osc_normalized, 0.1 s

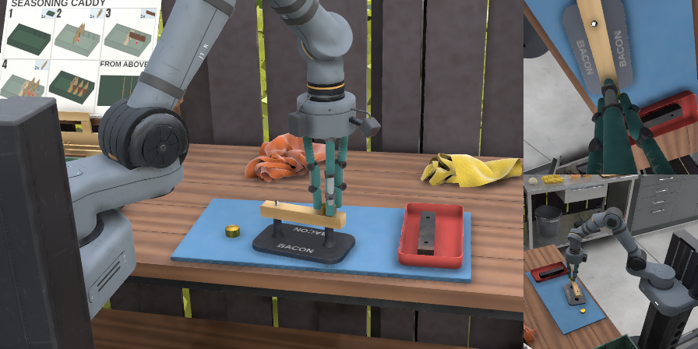R 444 -326 104, 0 0 -100, 95 32 0, 26. Camera -795 -570 674, 89 26 -37, 26 -96 -5

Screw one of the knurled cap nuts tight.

[0.000, 0.000, 0.000, 0.000, 0.000, -0.173, 0.67]
